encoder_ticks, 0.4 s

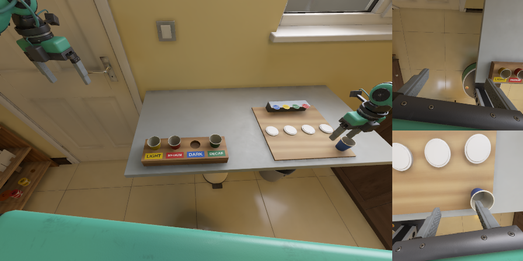R joints 83 73 -88 88 88 -85 2, 569 -549 95, 0 0 -100, 23 -97 0, 68. L joints 115 69 -97 97 -79 105 -152, 544 464 311, 0 0 -100, 0 -100 0, 110. Torso joints 654. Base. Camera 132 7 581, 65 6 -76, 9 -100 0
2989,2879,1048,3053,3048,1082,2070,68,3355,2833,946,3146,1147,3244,324,110,654,0,0,2048

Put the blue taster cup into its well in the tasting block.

2968,2882,1057,2961,3049,1098,1976,68,3355,2833,946,3146,1147,3244,324,110,654,0,0,2048
